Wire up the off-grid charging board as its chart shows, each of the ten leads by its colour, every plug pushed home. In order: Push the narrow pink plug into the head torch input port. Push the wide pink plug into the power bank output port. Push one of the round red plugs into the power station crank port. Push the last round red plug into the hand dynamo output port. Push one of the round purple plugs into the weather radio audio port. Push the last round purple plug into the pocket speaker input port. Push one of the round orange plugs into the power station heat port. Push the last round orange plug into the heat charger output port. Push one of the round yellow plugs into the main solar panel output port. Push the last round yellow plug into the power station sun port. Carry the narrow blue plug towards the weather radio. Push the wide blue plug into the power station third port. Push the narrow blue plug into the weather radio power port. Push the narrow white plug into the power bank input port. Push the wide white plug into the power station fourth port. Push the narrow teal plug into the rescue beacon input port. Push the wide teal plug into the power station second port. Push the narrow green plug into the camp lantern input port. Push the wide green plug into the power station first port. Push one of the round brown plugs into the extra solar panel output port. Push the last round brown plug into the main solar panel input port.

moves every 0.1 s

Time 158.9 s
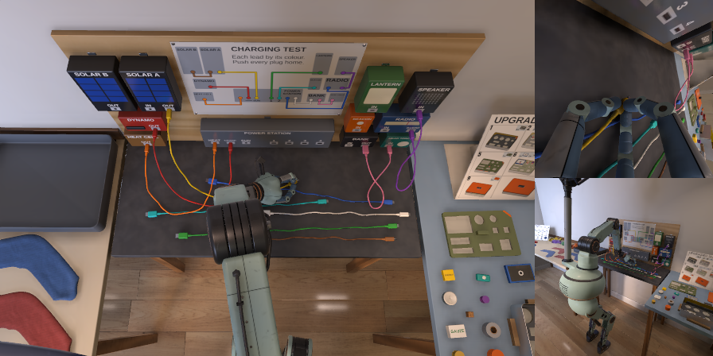C569 R522774351570559541569460439007t500487645i507504642m491509645e488660287

Ri498499500m505493497
Rt500505498i497498499m506493496
R500501500
hold
Rt500506498
R500500500t500507497i496498498m508491495
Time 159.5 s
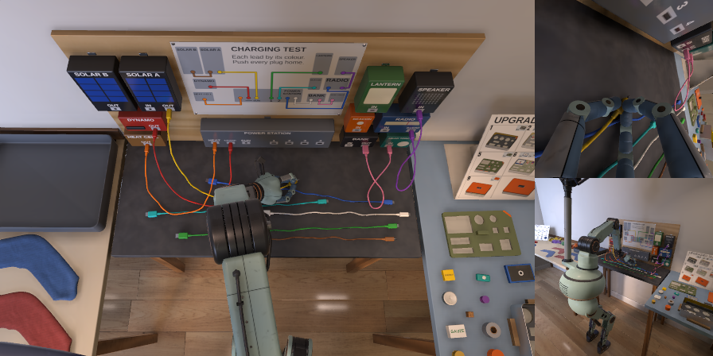C569 R522774351570559541569460439005t500487645i505503642m491509645e488660287

R501495500499496500500t500511495i492495494m513488491
R501489500500492499500t500510496i493496496m511489493
R500484500501490499500t500508497i497498498m508491495
R497483502500489500500
